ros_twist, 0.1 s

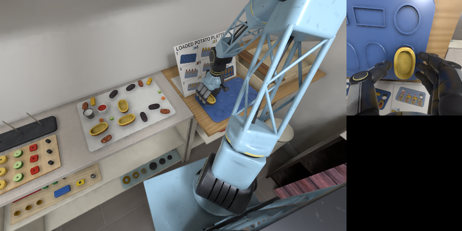R 531 -247 48, 0 0 -100, -16 99 0, 66, tips 0 -45 176, 30 43 178, 0 44 178, -30 43 178. Camera 8 178 761, 54 -20 -82, -35 -94 0

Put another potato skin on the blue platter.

twist: {linear: {x: 0.004, y: 0.105, z: 0.105}, angular: {x: 0.00, y: 0.00, z: 0.00}}
gripper: {position: 0.066}
thumb: {thumb_x: 0.000, thumb_y: 0.000, thumb_z: 0.000}
index: {index_x: 0.000, index_y: 0.011, index_z: 0.000}
middle: {middle_x: 0.000, middle_y: 0.000, middle_z: 0.000}
ring: {ring_x: 0.000, ring_y: 0.000, ring_z: 0.000}
